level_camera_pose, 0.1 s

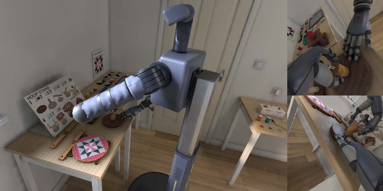R -32 823 1081, -27 95 -13, -86 -30 -42, 30, tips 56 104 74, 27 144 96, 4 154 102, -18 145 97, -39 120 88. L -167 717 1028, 0 100 -1, -20 -1 -98, 49, tips 15 -15 125, 24 -78 125, 6 -78 125, -10 -40 66, -21 -39 60. Base. Camera 1650, 4 48 88, 100 -8 0
R492706520473595487414470458030t500500500i500500500m500500500r500500500l500500500 L458679507500600499480499402049t500500500i500500500m500500500r500500500l500500500 B500500500

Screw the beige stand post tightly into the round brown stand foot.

R492707520475596488414473458015m500491509r500500499l499502497 L458679507499600500517500402048i500499500l501500500
